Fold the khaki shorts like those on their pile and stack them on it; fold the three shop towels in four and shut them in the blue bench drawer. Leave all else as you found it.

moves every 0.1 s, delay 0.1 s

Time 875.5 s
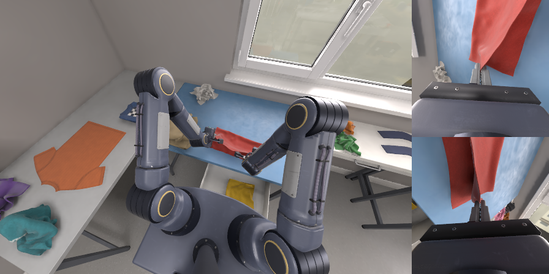C557 R577685335545569556515432572002e564567302 L515685369539570559479570431002e464570336

R497510490 L497510491502500499500
R497510491502500499500 L497510492502500499500
R497510491502500500500 L498510492502500499500
R497510491502499500500 L498510492502499499500
R498510492502499499500e493515509 L498510492502499499500e501516509
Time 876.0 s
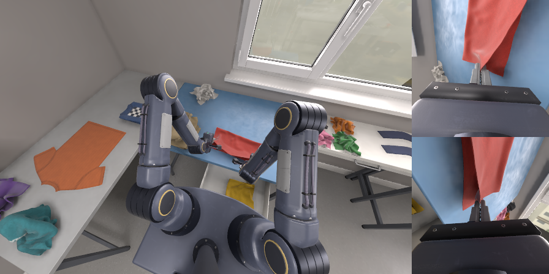C557 R575691331546566559513429569002e562576307 L514690365540568562481572434002e465578340

R498510493 L498509493e500516507
R498509495501500499500 L498509494501500500500e500514506
R499505497 L499505496501500500500
hold
L500499499
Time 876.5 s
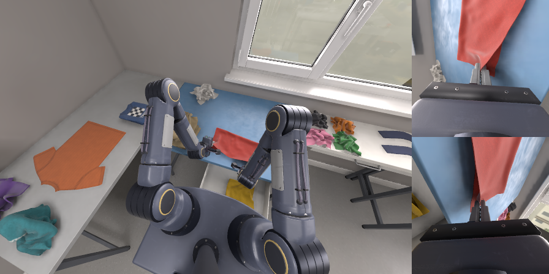C557 R574694329546565560512428568002e559581310 L513694363540566563481574435002e465583343

hold
hold
hold
R501500499
R502500499
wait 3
R500499498500500500510 L500499499500500500510
R500498497500500500516 L499498499500500500515
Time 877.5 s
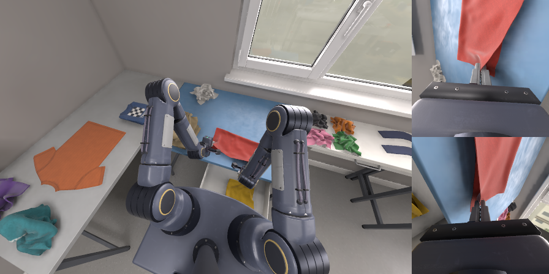C557 R575694329546565560512428568002e560581310 L513694363540566563481574435002e465583343

R500498497 L499498498
R500498497500500500524 L499498498500500500524
R501498497 L499498498
R501498496 L499497498
R501498497
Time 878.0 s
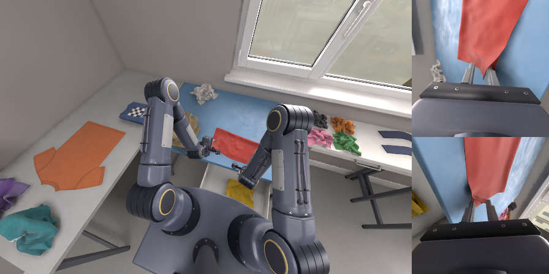C557 R575693328546565560512428569026e560580310 L513693362540566563481573435026e464582343

hold
hold
hold
R500499490 L496499492
R499498481 L491498486
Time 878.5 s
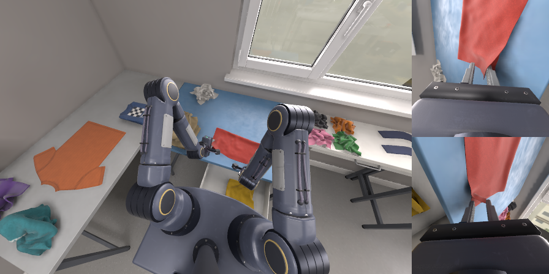C557 R575693327546565560512428568026e560580310 L513693362540566563481573435026e464582343

R499497480 L489497485
R500496483 L490496486
R500496486499500501500 L491495489499500501500
R500495491498501501503 L491494492499500501503
R500492497498502502500 L492493495498501501500
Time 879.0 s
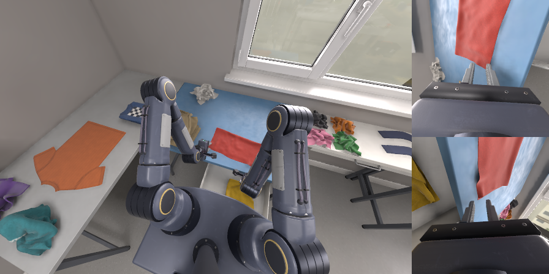C557 R575691318546566559513429569026e560580310 L507691355539567562480573434026e462580342

R499488500496503503506 L492491497496501502506
R499484502493505506500 L493487497493501503500
R499481503491507509508 L493485498491501503500
R499479505490509511500 L493483499489500504500
R498478506489510512503 L493481499488500504505
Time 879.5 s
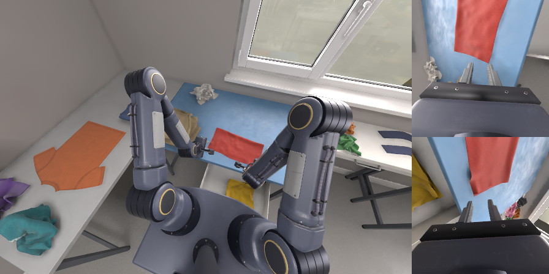C557 R575683320542579544530442576034e567560295 L503684354536577552476562425032e457565332

R497480507490509513500e503467463 L494481499488501504500
R496481508490510513503e503475469 L493481500488501504503
R496486509491510512500e508486480 L493482500489501504500
R496491509493509511500 L493483500490501503500
R497495508494509509500 L493484501492500502500
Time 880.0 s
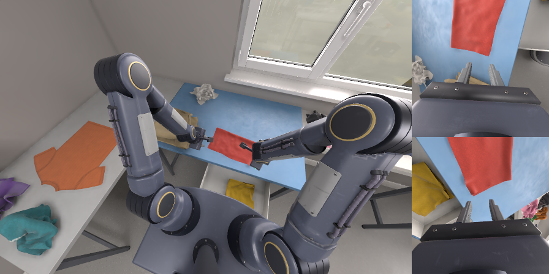C557 R573675324530592525552462577040e569549282 L499676354532588536471545415040e455552320

R496498507495510508503 L492485502493499502504
R495500508495511507500 L492486502493499502500
R493500509495511507500 L491486502493499502500
R492500510496512507500 L491487502493498501500
R492500510497512507503 L491487503493498501504
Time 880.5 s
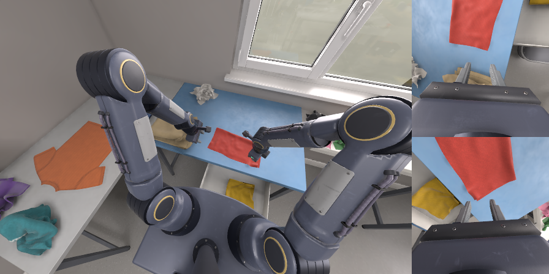C557 R570674329520597512570477567043e578552283 L495668356528593524471532410044e456546310

R492499511497513507500 L491487503493498501500
R492499512498514506500 L491488503493497501500
R491500513498515506500 L491488503494497501500
R490500513498516506500 L490488504494496500503
R489500514499516506500 L491488504495496500500e502498497
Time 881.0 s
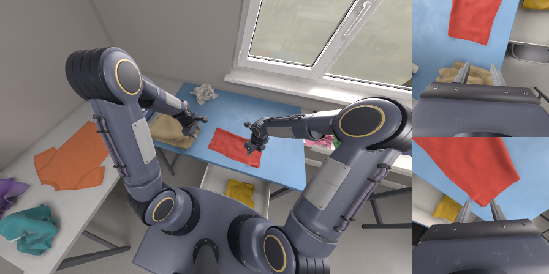C557 R565674337509600502589491545046e581557288 L489661358526596513477519405051e456543305

R489499515500516505504 L490488504495496500500
R489499515500517505500 L491489505495496500500
R488499515500518504506 L489490506495495499504
R487500516500519503500 L489490506496495499500
R487500516500518502500 L490490505497495499500
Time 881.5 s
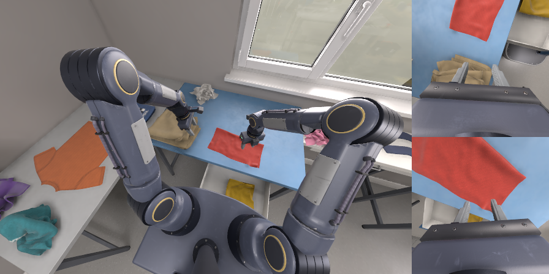C557 R559674346502600500599498514052e579561293 L484655361526596506485510402055e455543304

R492499510500512502500 L494493503498497500500
hold
hold
hold
hold
hold
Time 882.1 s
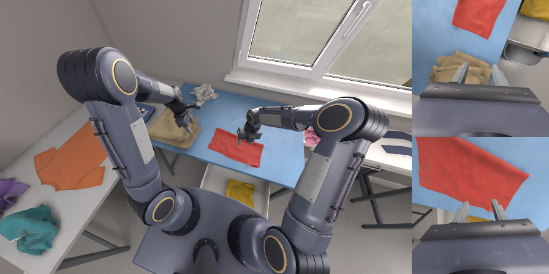C557 R557674348500600500600500503052e577562294 L482654362526596505488509401055e455543304

R496506505501507500500
R492513511501514500500
R491516513500516500500
R492515511500515500503
R492514509500513500500
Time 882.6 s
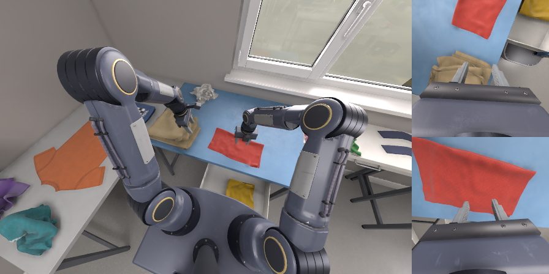C557 R553680354500600500598500482052e572567300 L482654362526596505488509401055e455543304

R494514508500512500500
R495515508500511500500
R495514507501509500500
R497513505501506500500
R498513503500504500500
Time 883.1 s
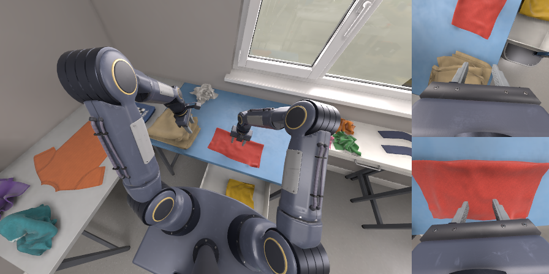C557 R550688358500600500593500464055e568574305 L483654362526596505488509401055e455543304

R499514502500503500500
R499514501500502500500
R499513500
R500511500501501500500
R500509500
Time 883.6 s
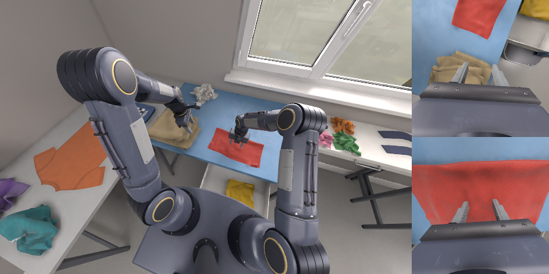C557 R550696359500600500592500461055e566579309 L482654362526596505488509401055e455543304

R500507499500500500500
R501505499
R501503499
R500502499
hold
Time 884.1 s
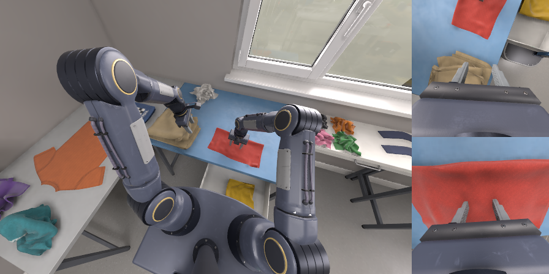C557 R550699359500600500592500461055e566581310 L483654362526596505488509401055e455543304

hold
R500500499500500500495
hold
hold
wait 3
R500500499500500500495
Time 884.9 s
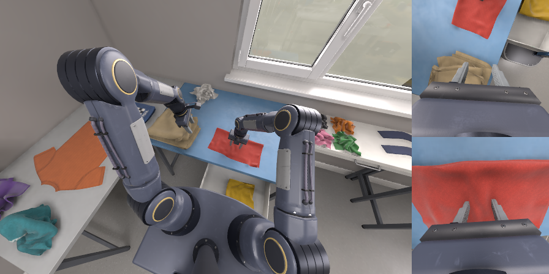C557 R550699359500600500592500461050e566581310 L483654362526596505488509401055e455543304

hold
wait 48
R500500499500500500494
hold
hold
hold
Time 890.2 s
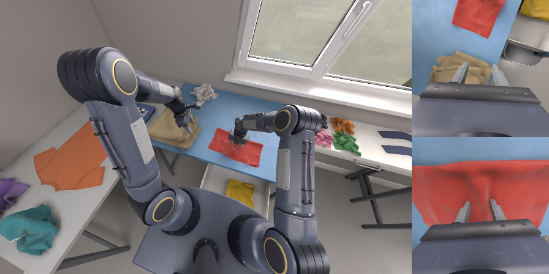C557 R550699359500600500592500461040e566581310 L483654362526596505488509401055e455543304

hold
hold
R501500499500500500495
hold
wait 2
R500500499500500500494
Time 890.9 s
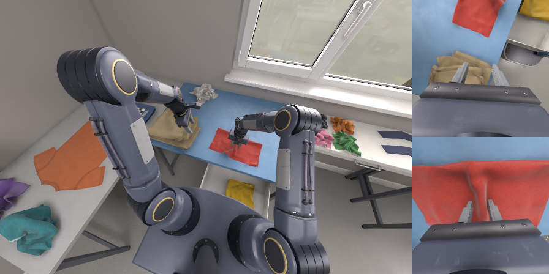C557 R550699359500600500592500461035e566581310 L483654362526596505488509401055e455543304

hold
hold
hold
R500500499501500500495
hold
R501500498500500500500
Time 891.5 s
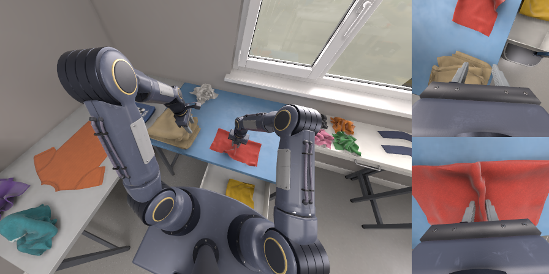C557 R549699359500600500592500461024e565581310 L483654362526596505488509401055e455543304

hold
hold
hold
R500500499500500500495
hold
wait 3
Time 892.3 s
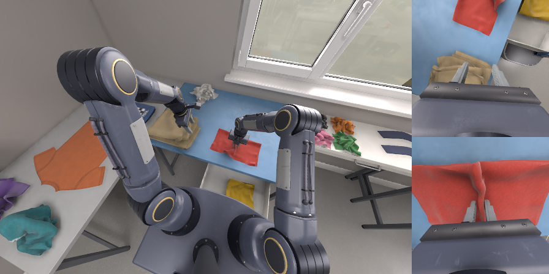C557 R550699359500600500592500461019e566581310 L483654362526596505488509401055e455543304

hold
R501500499500500500495
hold
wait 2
R500500499500500500496
hold
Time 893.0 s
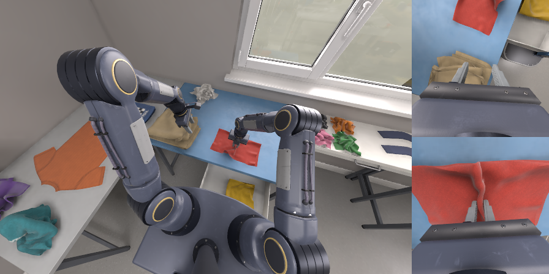C557 R550698359500600500592500461011e566581310 L483654362526596505488509401055e455543304

R500500499500500500497
hold
R501500499500500500497
hold
hold
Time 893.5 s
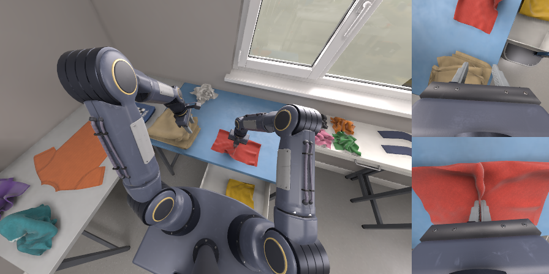C557 R550698359500600500592500461003e566581310 L483654362526596505488509401055e455543304

hold
hold
R500499499500500500490
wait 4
R500490499 L498499500498502496500
R501480499 L495499500496504492503
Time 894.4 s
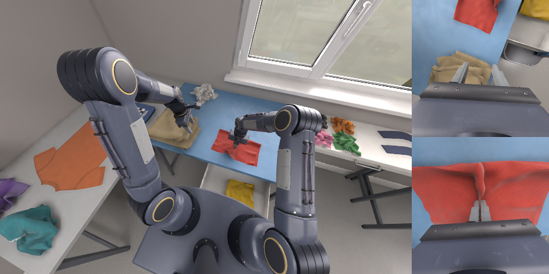C557 R550698359500600500592500461003e566581310 L483654362527596505487508401055e455543304

R500476499 L494499501495505491500
R500477499500499500500 L495499501495505492504
R501477499 L495499501495505492500
R501477499 L495499501496504492500
R500478499500499500500 L495500500496503492500
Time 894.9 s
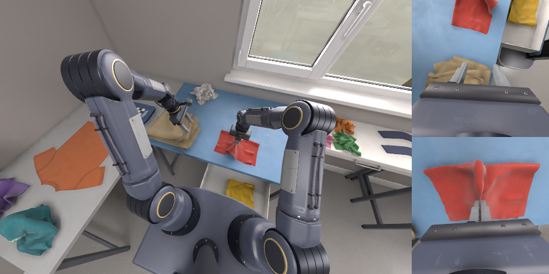C557 R550685359500600500592500461003e567572305 L479654363543590492479501402059e449547311

R500477499 L495500500497502492503
R500478499 L496499501498501493500
R500478499500499500500 L497499501499500493500
R500479499 L497500502499500493500
R499478499500499500500 L496500502498500492503
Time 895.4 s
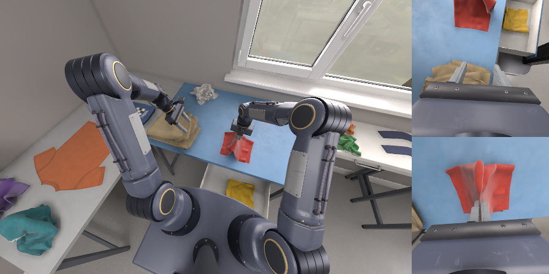C557 R550673359500600500593500463003e568566300 L477654365555583487477500403062e445551315

R499479499500499500500 L497501503498500492500
R500479499500498500500 L497502504499500493500
R500479499500498500500 L498502504499500494500
R499479499500498500500e505494494 L499501504498500493503
R499479499e504495494 L499502504498500493500
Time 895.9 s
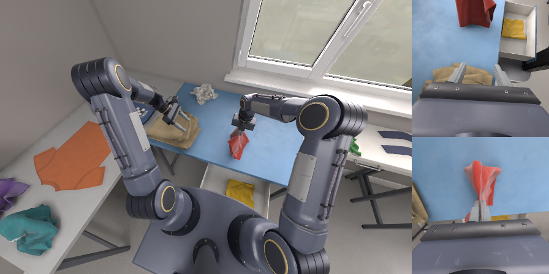C557 R549662359500600500594500466003e569561296 L475655367565574484477500403068e441556320

R499479499500498500500 L499502505499500494500
R499479498 L499502505499500494500
R499481498500498500500 L499501505499499494500
R499489499 L500501503
L501500500500500499503
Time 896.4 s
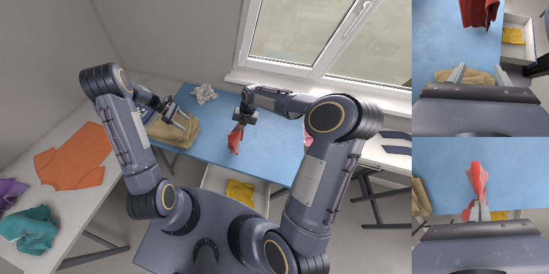C557 R548653359500600500595500469003e569558293 L474656370572567484478500403068e439560324

hold
hold
L500499499
hold
hold
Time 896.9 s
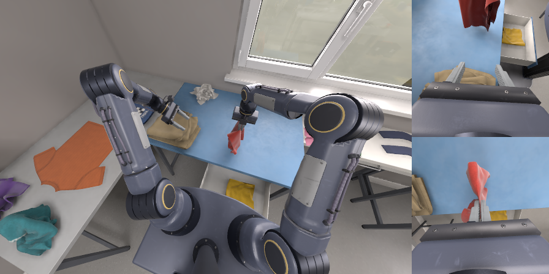C557 R548653359500600500595500469003e569558292 L475656370572567483477500403071e439561325

hold
hold
R501499498
L502499498
hold
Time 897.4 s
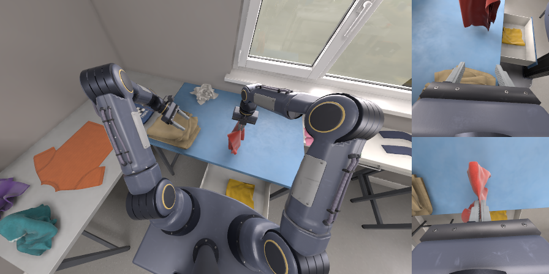C557 R548653359500600500595500469003e569558292 L475656370572567483477500403071e439561325

hold
hold
hold
hold
hold
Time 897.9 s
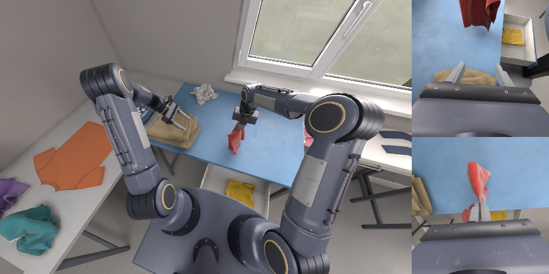C557 R548653359500600500595500469003e569558292 L475656370572567483477500403071e439561324

hold
hold
hold
hold
hold
hold
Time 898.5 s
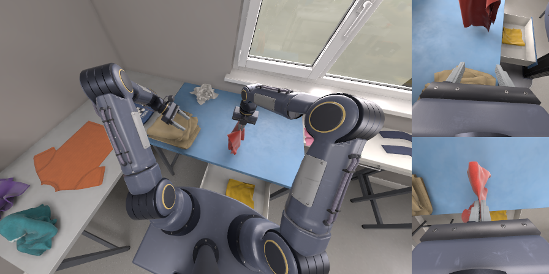C557 R548653359500600500595500469003e569558292 L475656370572567483477500403071e439561324

hold
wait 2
B498500500
B488499501
B473497501
R500497495 B459495502
